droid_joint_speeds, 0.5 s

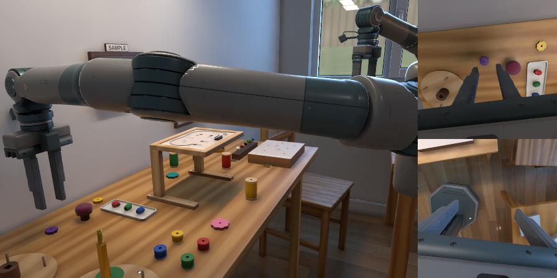R joints 129 68 -89 131 -54 107 -112, 365 -339 247, 0 0 -100, 0 -100 0, 128. L joints 108 54 -117 44 107 -89 7, 663 671 81, 0 -1 -100, 33 -94 1, 40. Torso joints 555. Base. Camera -62 858 380, 70 -67 -25, -70 -72 -3

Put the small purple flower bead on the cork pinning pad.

[0.00, 0.00, 0.00, 0.00, 0.01, 0.00, 0.00, 0.00, -0.01, 0.01, 0.01, 0.01, -0.01, 0.00, 0.00, 0.69, 0.000, 0.000, 0.000, 0.000]
